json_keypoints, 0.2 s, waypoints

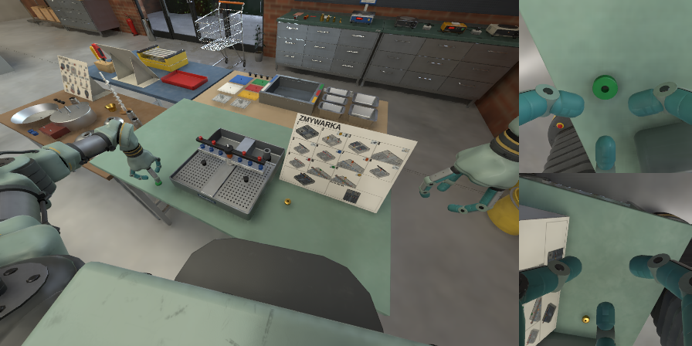R 411 -381 286, 0 0 -100, -87 50 0, 48, tips 0 -32 147, 28 16 147, -28 16 147. L 465 563 50, 0 0 -100, 100 1 0, 41, tips 0 29 133, 24 -14 132, -25 -14 132. Base. Camera 100 16 654, 62 12 -78, 20 -98 0
{"right": {"points": [411.2, -381.6, 406.3, 440.6, -398.2, 286.2, 381.6, -364.3, 286.4], "thumb": [0.0, -31.9, 146.8], "index": [28.0, 15.7, 147.1], "middle": [-27.7, 16.1, 146.9]}, "left": {"points": [464.8, 562.6, 170.5, 494.9, 562.8, 50.4, 434.2, 562.3, 50.5], "thumb": [0.0, 29.0, 132.8], "index": [24.0, -13.9, 132.4], "middle": [-24.6, -14.2, 132.2]}, "base": [0.0, 0.0, 0.000]}

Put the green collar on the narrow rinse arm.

{"right": {"points": [411.1, -381.8, 406.4, 440.6, -398.3, 286.3, 381.3, -364.3, 286.5], "thumb": [0.0, -32.3, 146.7], "index": [28.1, 15.8, 147.0], "middle": [-28.5, 15.5, 146.8]}, "left": {"points": [464.3, 564.1, 166.7, 494.9, 564.5, 46.7, 433.4, 564.0, 46.8], "thumb": [0.0, 28.8, 132.1], "index": [24.4, -14.1, 132.5], "middle": [-25.1, -14.6, 132.4]}, "base": [0.1, 0.1, 0.000]}
